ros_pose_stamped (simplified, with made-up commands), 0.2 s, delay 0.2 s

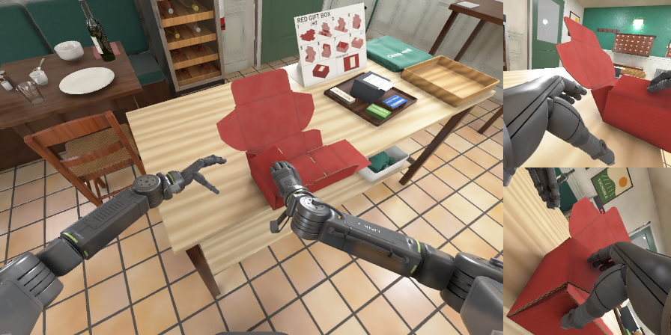R 524 -84 868, 52 -8 -85, 79 40 45, 81, tips 13 -8 103, 18 89 104, 4 90 105, -11 90 102, -23 87 86. L 562 96 856, 3 -85 -52, -94 16 -31, 81, tips 13 11 103, 18 -89 104, 3 -90 105, -11 -90 102, -24 -88 86. Base. Head 0 50. Camera 130 0 1418, 64 0 -77, 0 -100 0
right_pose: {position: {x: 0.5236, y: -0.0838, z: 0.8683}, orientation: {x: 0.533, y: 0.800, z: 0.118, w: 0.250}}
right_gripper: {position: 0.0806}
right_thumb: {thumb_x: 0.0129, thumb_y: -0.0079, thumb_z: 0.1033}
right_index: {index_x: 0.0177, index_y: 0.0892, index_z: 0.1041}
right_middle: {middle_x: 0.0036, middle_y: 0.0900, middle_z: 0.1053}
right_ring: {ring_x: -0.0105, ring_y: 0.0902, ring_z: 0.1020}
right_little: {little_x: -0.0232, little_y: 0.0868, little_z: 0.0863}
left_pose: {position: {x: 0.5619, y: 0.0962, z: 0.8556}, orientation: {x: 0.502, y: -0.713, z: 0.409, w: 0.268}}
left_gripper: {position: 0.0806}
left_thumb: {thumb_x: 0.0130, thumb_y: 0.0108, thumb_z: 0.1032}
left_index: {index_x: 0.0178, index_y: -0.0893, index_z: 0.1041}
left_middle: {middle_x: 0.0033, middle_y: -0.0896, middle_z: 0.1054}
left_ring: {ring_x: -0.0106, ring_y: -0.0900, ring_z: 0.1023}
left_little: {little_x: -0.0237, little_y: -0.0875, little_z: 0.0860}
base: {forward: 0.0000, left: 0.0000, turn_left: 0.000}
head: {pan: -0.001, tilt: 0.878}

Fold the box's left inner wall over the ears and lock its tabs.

right_pose: {position: {x: 0.5241, y: -0.0836, z: 0.8674}, orientation: {x: 0.533, y: 0.800, z: 0.117, w: 0.248}}
right_thumb: {thumb_x: 0.0129, thumb_y: -0.0064, thumb_z: 0.1033}
right_index: {index_x: 0.0177, index_y: 0.0895, index_z: 0.1046}
right_middle: {middle_x: 0.0042, middle_y: 0.0862, middle_z: 0.1062}
right_ring: {ring_x: -0.0109, ring_y: 0.0897, ring_z: 0.1023}
right_little: {little_x: -0.0231, little_y: 0.0877, little_z: 0.0860}
left_pose: {position: {x: 0.5943, y: 0.0678, z: 0.8341}, orientation: {x: 0.585, y: -0.513, z: 0.478, w: 0.406}}
left_thumb: {thumb_x: 0.0129, thumb_y: 0.0108, thumb_z: 0.1033}
left_index: {index_x: 0.0177, index_y: -0.0892, index_z: 0.1041}
left_middle: {middle_x: 0.0033, middle_y: -0.0899, middle_z: 0.1048}
left_ring: {ring_x: -0.0106, ring_y: -0.0903, ring_z: 0.1023}
left_little: {little_x: -0.0237, little_y: -0.0870, little_z: 0.0861}
base: {forward: -0.0001, left: 0.0001, turn_left: 0.000}
